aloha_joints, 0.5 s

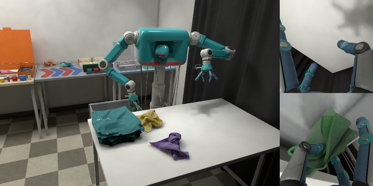R joints -7 46 -55 109 31 -58 -53, 146 -240 793, -4 22 -97, -21 95 23, 6, tips 0 -10 120, 75 0 122, 0 10 121, -75 0 122. L joints 29 67 -40 140 51 -91 75, 352 291 1098, 34 1 -94, -93 -12 -34, 60, tips 0 37 123, 95 0 110, 0 -37 123, -95 0 110. Torso joints 655. Base. Camera 1773 -472 1615, -91 15 -39, 15 99 3
[0.512, 1.163, -0.704, 2.443, 0.892, -1.586, 1.317, 0.48, 0.000, 0.037, 0.123, 0.095, 0.000, 0.110, 0.000, -0.037, 0.123, -0.095, 0.000, 0.110, -0.116, 0.806, -0.964, 1.902, 0.548, -1.011, -0.917, 0.05, 0.000, -0.010, 0.120, 0.075, 0.000, 0.122, 0.000, 0.010, 0.121, -0.075, 0.000, 0.122, 0.655, 0.000, 0.000, 0.000]

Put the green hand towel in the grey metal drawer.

[0.512, 1.163, -0.703, 2.444, 0.892, -1.586, 1.318, 0.48, 0.000, 0.037, 0.123, 0.097, 0.000, 0.108, 0.000, -0.037, 0.123, -0.097, 0.000, 0.109, -0.086, 0.826, -0.977, 1.743, 0.680, -0.853, -1.047, 0.00, 0.000, 0.008, 0.108, 0.075, 0.000, 0.122, 0.000, -0.017, 0.100, -0.075, 0.000, 0.122, 0.655, 0.000, 0.000, 0.000]
